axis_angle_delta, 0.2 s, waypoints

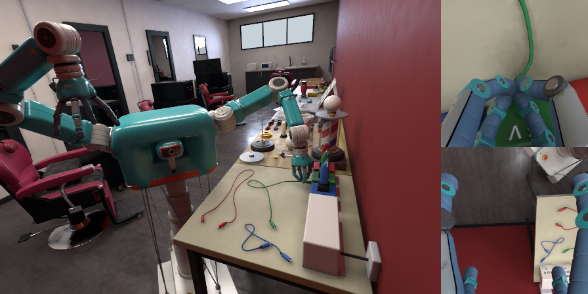R 362 -207 439, 0 0 -100, 0 100 0, 126, tips 0 -73 123, 72 0 123, 0 72 123, -72 0 123. L 291 539 40, 11 6 -99, -95 29 -9, 7, tips 0 9 122, 6 0 121, 0 -11 124, -6 0 123. Base. Camera 1017 -28 574, -90 25 -37, 30 95 -9

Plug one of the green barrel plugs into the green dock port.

right position: 0.2 0.2 0.0; rotation: -0.62 0.79 0.01 0.2
left position: 0.2 0.2 0.1; rotation: 0.60 -0.77 0.21 1.4; gripper: 0.0; thumb: 0.0 -0.3 -0.1; index: -0.3 0.0 -0.2; middle: 0.0 1.3 -0.6; ring: 0.8 0.0 -0.5
base: 0.0 0.0 0.0
